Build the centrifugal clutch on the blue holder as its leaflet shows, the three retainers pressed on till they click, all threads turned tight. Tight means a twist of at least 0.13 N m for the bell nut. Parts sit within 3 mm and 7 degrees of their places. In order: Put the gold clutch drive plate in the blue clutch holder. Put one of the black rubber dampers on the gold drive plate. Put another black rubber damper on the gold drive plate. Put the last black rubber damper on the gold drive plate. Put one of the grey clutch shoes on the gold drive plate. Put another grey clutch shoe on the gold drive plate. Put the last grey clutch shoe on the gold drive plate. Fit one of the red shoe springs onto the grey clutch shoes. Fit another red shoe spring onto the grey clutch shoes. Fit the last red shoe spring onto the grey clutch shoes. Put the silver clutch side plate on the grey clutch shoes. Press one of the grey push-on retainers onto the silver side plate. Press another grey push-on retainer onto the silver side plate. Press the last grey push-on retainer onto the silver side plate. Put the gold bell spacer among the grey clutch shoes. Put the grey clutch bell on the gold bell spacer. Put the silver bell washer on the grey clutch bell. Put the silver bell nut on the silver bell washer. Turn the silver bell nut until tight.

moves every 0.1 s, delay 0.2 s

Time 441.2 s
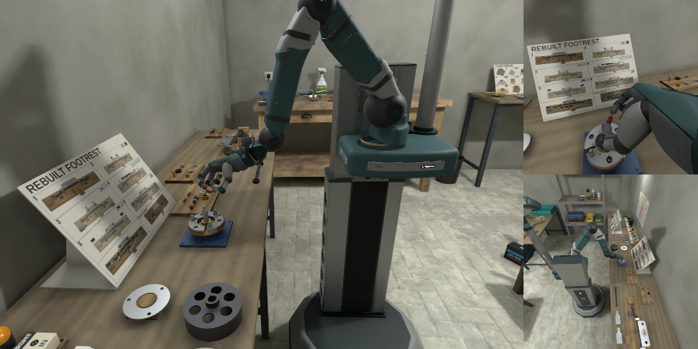C523 R459594443457569441419500559014t517526606i518567608m506545563e537478463

R500526503500501500500
R500525503
R500522502
R500517502
R500511502
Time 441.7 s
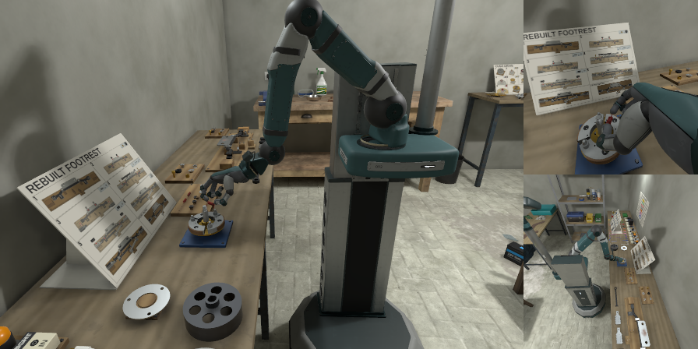C523 R459607444457569442419500559014t517526606i518567608m506545563e526488462

R500506501
hold
hold
hold
hold
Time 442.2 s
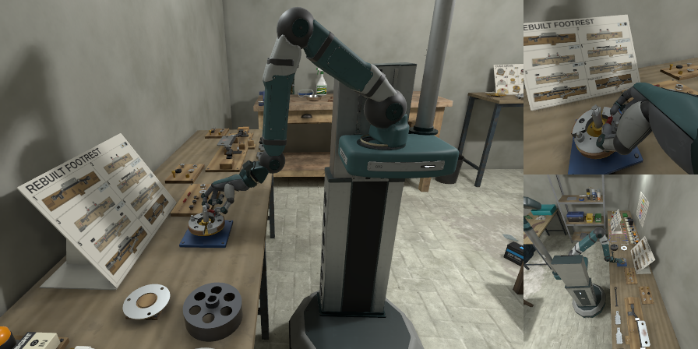C523 R459611445457569442420500559014t517526606i518567608m506545563e523491462

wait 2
R500501500
R499502500499501500500
R499502501
R499502501
R500502501
R500502500
hold
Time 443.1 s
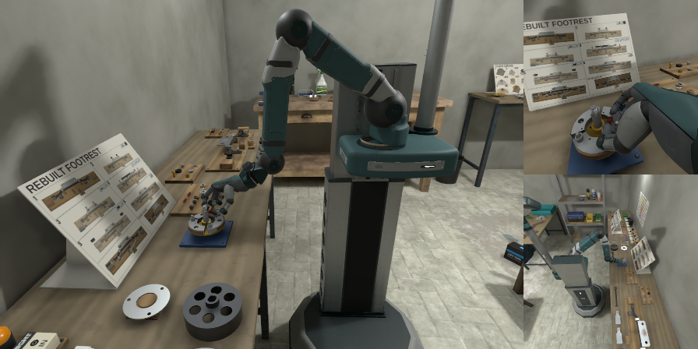C523 R459612445456568441420500560014t517526606i518567608m506545563e522492462

hold
hold
R500502500
hold
hold
hold
